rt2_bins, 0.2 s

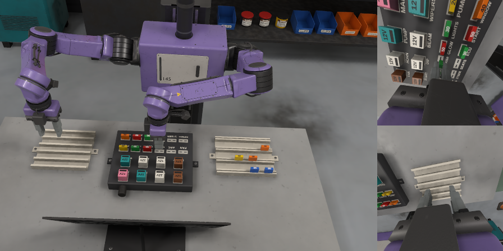R 481 -415 147, 0 0 -100, 2 -100 0, 46. L 455 -64 82, 0 0 -100, -100 -2 0, 8. Base. Camera 1230 15 1030, -68 2 -74, -3 100 5

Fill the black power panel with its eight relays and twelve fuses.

0 128 128 128 128 128 128 131 128 128 128 128 128 128 255 128 128 128
